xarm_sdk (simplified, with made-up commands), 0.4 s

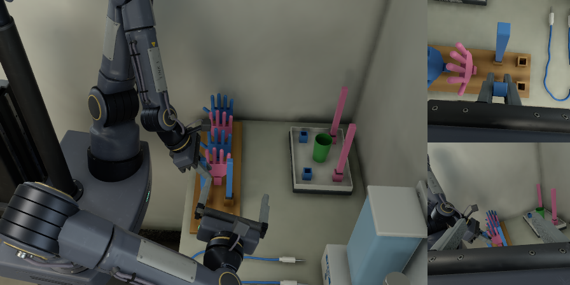R 448 -98 367, -2 100 -7, 98 0 -21, 110. L 336 116 158, 50 7 -86, 14 -99 0, 15. Base. Camera 518 -654 1112, -14 67 -73, 98 20 -1
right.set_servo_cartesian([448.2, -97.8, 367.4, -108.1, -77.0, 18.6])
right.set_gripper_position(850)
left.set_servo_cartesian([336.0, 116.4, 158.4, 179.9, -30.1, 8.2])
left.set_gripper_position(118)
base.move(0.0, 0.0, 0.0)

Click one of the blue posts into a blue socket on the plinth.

right.set_servo_cartesian([448.0, -97.8, 367.4, -108.2, -77.1, 18.7])
left.set_servo_cartesian([336.9, 117.1, 199.6, 179.9, -30.2, 8.2])
left.set_gripper_position(1)
base.move(0.0, -0.1, 0.0)
